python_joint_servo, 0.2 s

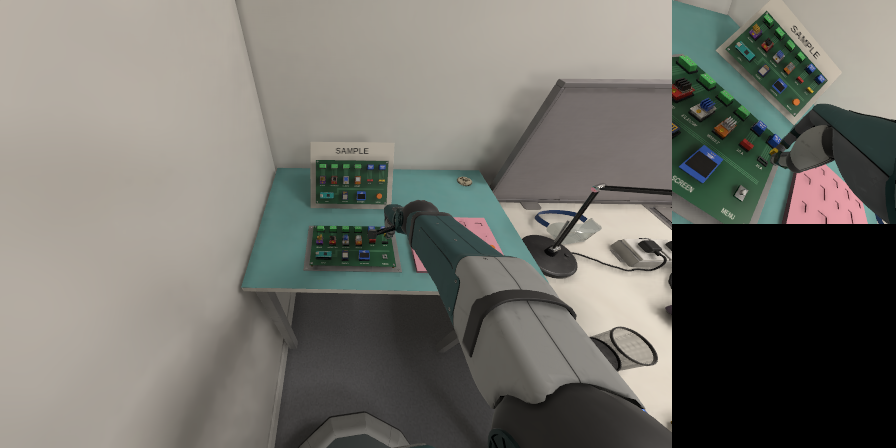R joints -81 32 87 21 -2, 150 658 66, 2 5 -100, 14 99 5, 0, tips 15 39 125, 16 55 126, 7 45 65. Torso joints 477. Base. Head 83 49. Camera -51 250 605, 7 65 -76, 99 -11 0
arm.servo_j([-1.413, 0.558, 1.523, 0.359, -0.027])
arm.gripper.move(0.000)
arm.move_thumb(0.015, 0.039, 0.125)
arm.move_index(0.016, 0.055, 0.126)
arm.move_middle(0.007, 0.045, 0.065)
torso.move(0.477)
base.move(0.000, 0.000, 0.000)
head.move(1.456, 0.861)

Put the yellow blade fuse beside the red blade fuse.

arm.servo_j([-1.413, 0.562, 1.554, 0.312, -0.027])
arm.move_thumb(0.016, 0.047, 0.122)
arm.move_index(0.017, 0.048, 0.123)
arm.move_middle(0.007, 0.045, 0.064)
head.move(1.458, 0.862)
